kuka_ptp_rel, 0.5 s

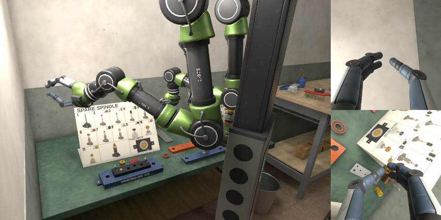R joints 3 -16 121 -4 -111 -26, 410 -210 984, 50 21 -84, 78 33 54, 6, tips 0 -11 145, 12 11 146, -12 12 146. L joints 17 -21 139 0 -66 0, 510 354 1237, 95 30 5, 4 1 -100, 15, tips 0 16 145, 12 -15 146, -12 -16 146. Torso joints 790. Base. Camera -227 832 1489, 47 -81 -37, -86 -51 4

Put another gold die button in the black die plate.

R: PTP_REL {A1 -16.93, A2 7.56, A3 -12.09, A4 12.02, A5 0.89, A6 30.75}
R: GRIP(3.1)
L: GRIP(15.0)
